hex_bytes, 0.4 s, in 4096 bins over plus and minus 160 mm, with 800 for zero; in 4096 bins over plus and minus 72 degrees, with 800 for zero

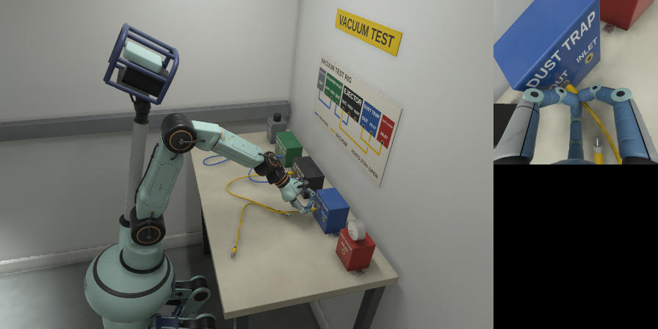R 261 860 1006, 70 69 -18, -69 58 -43, 2, tips 0 -4 128, 9 6 133, -10 6 133. Base. Camera 911, 1 55 84, 100 -2 0

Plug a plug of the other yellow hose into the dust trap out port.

8078587B3800800800FFF8008008008008008008008008008057FF800
